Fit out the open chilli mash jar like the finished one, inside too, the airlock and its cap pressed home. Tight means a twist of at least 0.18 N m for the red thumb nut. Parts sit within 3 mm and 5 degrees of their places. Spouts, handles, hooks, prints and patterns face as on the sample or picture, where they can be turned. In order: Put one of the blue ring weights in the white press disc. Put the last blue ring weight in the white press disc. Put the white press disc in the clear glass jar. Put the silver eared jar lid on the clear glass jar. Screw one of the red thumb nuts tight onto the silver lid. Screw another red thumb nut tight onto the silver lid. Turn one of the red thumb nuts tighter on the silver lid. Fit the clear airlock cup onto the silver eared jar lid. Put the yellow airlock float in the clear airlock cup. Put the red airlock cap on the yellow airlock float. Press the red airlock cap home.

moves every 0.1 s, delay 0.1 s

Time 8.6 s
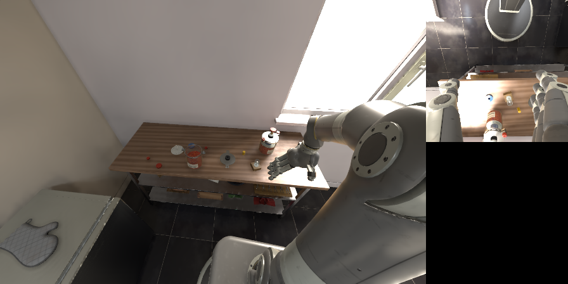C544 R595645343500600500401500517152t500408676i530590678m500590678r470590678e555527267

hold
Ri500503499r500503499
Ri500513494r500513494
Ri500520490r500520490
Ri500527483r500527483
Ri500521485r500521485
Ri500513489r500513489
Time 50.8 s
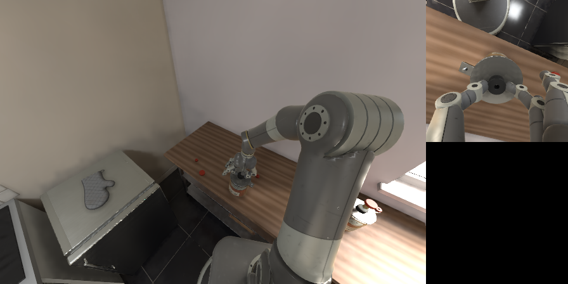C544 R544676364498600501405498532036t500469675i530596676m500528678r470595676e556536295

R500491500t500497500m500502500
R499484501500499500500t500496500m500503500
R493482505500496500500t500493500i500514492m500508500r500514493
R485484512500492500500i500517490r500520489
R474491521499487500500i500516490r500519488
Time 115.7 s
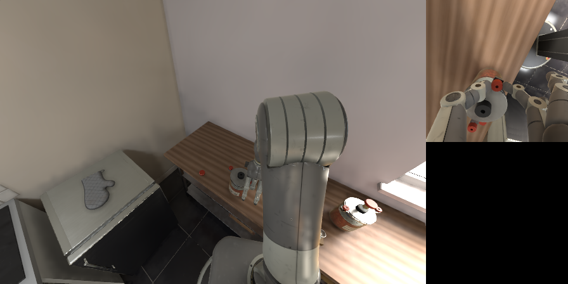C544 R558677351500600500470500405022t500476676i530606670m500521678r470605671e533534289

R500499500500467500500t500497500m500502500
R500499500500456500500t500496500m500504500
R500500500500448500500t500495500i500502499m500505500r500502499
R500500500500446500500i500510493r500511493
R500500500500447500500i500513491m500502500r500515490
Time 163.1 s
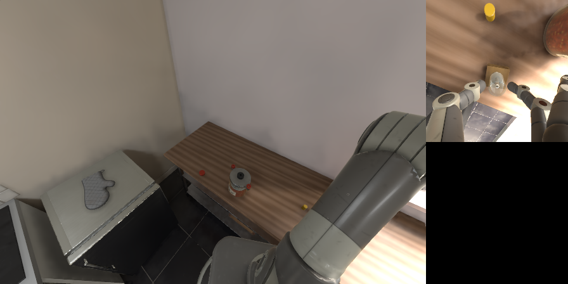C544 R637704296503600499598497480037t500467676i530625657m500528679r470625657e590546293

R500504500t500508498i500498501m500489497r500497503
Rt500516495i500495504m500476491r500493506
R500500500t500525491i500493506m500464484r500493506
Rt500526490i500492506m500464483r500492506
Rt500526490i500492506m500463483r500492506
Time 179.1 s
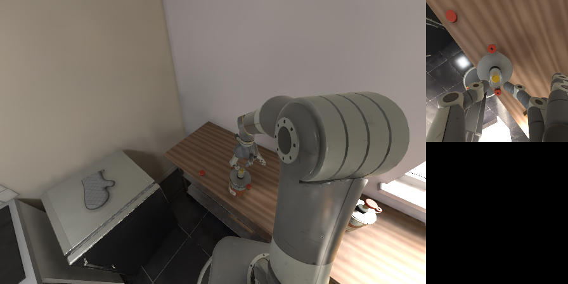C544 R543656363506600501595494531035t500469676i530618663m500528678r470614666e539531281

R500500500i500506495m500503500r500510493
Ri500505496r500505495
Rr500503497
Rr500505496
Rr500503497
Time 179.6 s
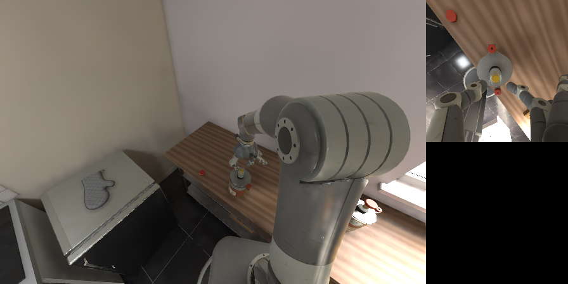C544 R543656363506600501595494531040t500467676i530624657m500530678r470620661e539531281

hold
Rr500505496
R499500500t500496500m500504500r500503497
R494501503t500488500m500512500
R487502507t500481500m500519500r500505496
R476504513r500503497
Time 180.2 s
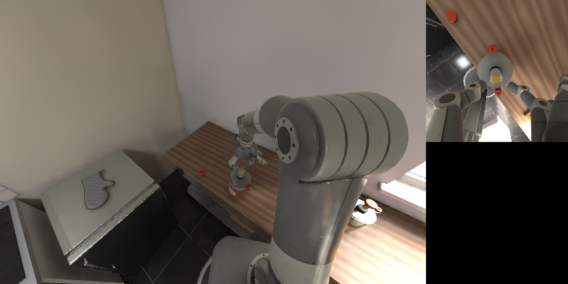C544 R541656364506600501595494531053t500461676i530624657m500538678r470617663e538531283

R466508518500500501500
R458515522r500505496
R454521524500500502500r500505496
R452524525500500502500
R454526525500500502500r500505496
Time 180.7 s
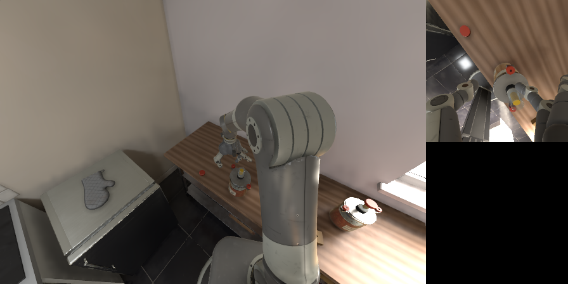C544 R520664375504600500595496531078t500448676i530624657m500550678r470621661e527539297

R455528524
R457531523501500502500
R461538520r500503497
R467544517501500502500
R472549515
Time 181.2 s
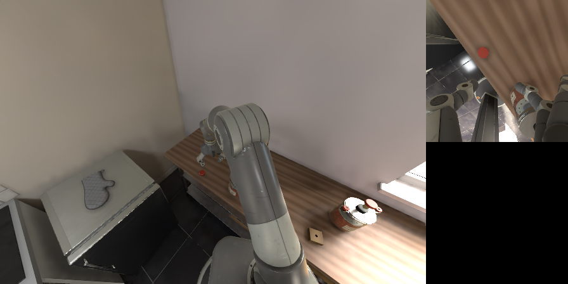C544 R495685388502600499595499531078t500448676i530624657m500550678r470622659e515556313

R476550514
R479546511
R482539509501500501500
R489527506
R496517503
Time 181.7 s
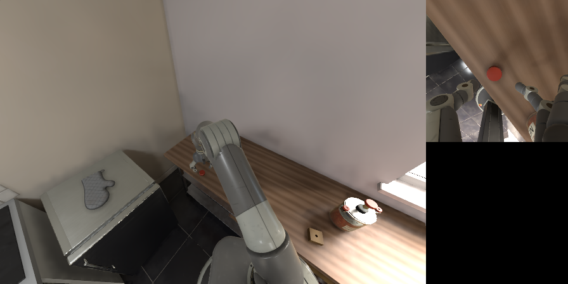C544 R484707394501600499595499531078t500448676i530624657m500550678r470622659e506574324

R500508501501500501500r500504496
hold
hold
hold
hold
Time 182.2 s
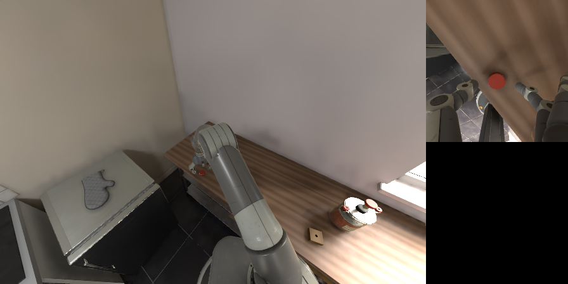C544 R483710394500600500595500531078t500448676i530624657m500550678r470622659e506575324

R500500500
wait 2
R500503500t500504500m500496500r500502498
R500506500t500512500m500488500
R500510500m500488500
R500511500t500512500m500488500r500503497
R500508500t500512500m500487500
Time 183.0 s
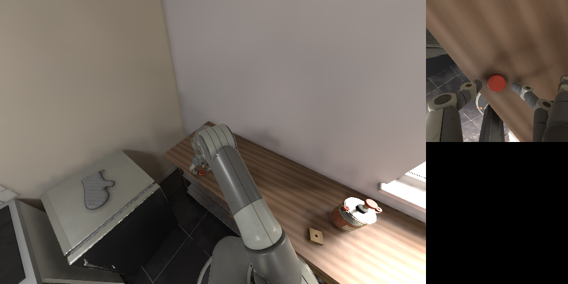C544 R483714394500600500595500531056t500459676i530624657m500538678r470621660e506578326

R500505500t500512500m500488500
Rt500503499i500499500m500496499
Rt500507498i500496503m500492497r500501499
Rt500508497i500493506m500487496r500497503
Rt500508498i500492506m500488497r500493505
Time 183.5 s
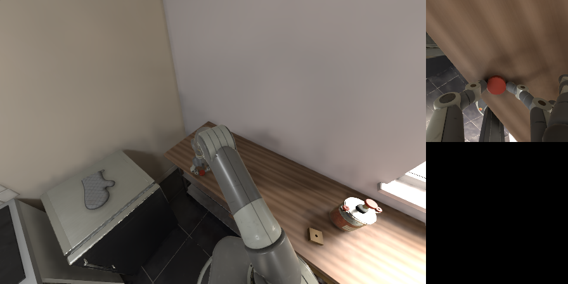C544 R483715394500600500595500531038t500467675i530621660m500528677r470619662e506578326

Ri500492506r500493506
Ri500492506r500492505
R500499499i500492505r500492505
R501494499i500492505r500492505
R502486499i500492505r500492505
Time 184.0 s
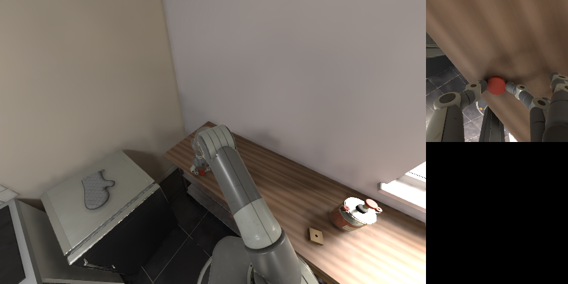C544 R484713394500600500595500531037t500467675i530607670m500528677r470605671e506577326

R507475496i500492505r500493504
R513465493i500492504
R518456491i500493504r500497501
R521451490i500494503m500490498r500497501
R522449489
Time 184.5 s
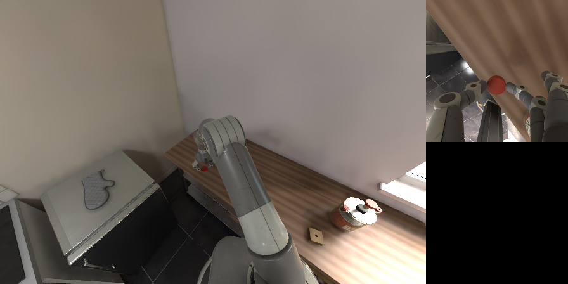C544 R491694390500600500595500531037t500467675i530597676m500528677r470598675e512561317

R523449488r500496501
R526452486
R531456484
R538463481
R543470479
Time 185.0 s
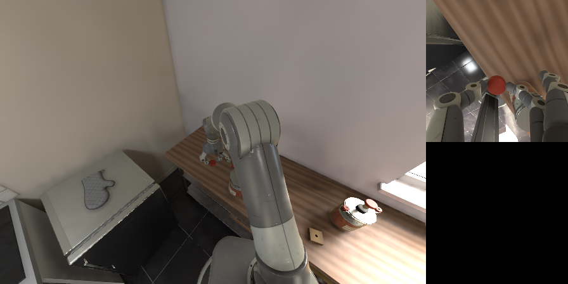C544 R509667381500600501595500531037t500467675i530595676m500528678r470594676e524543302

R545474477
R547477476
R548479476
R546482476
R540490479
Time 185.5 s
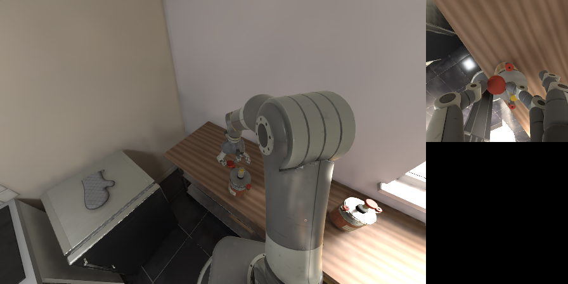C544 R532656369500600501595500531037t500467675i530595676m500528678r470594676e537533286

R533499483
R522505489t500506499m500491498
R512507494t500504500i500501499m500495499r500502500
R506504498t500503500i500504498m500496499r500505498
Ri500508496r500507497
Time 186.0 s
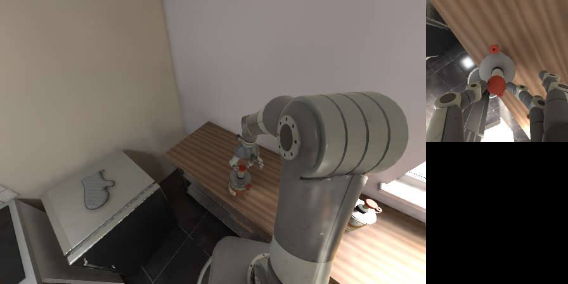C544 R544657363500600500595500531038t500467676i530597675m500529678r470598675e540531283

Ri500508496r500508496
Ri500507496r500507496
hold
hold
Ri500502499r500502499
hold
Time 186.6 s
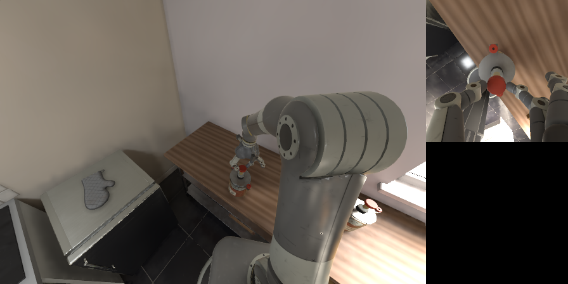C544 R543657363500600500595500531039t500467676i530607670m500529678r470607670e540531283

hold
R500501500
R500502501500500501500
R500504502499500501500
R500505501
R500505500
R500505500
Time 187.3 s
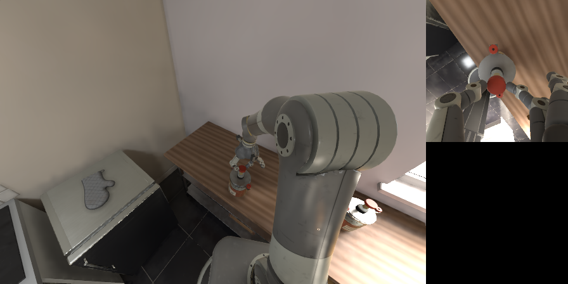C544 R543659364499600499595501531039t500467676i530607670m500529678r470607670e540532285

R500505500
R501505500
R500504500
R500503499
Rt500504499i500498501m500494498r500498501
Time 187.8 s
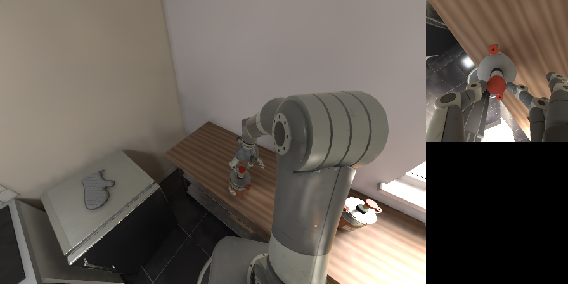C544 R543662364499600499595501531038t500468676i530607670m500529678r470607670e540532286

Rt500505499i500496502m500492498r500495503
Ri500493504m500491498r500493504
Rt500503499i500498501m500495499r500498501
R500500500t500499500i500503498m500500501r500504498
R500499500t500498500m500502500r500505497
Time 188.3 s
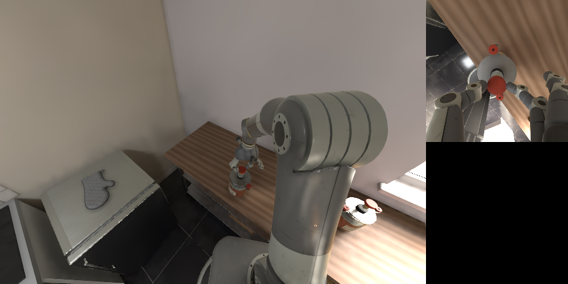C544 R543662364499600499595501531038t500468676i530602673m500529678r470602673e540532286

R500497499t500497500m500503500
R501492499t500496500m500504499
R501485500t500495500i500506497m500505500r500506497
R496486499i500511493r500512492
R487494495i500512491r500513491
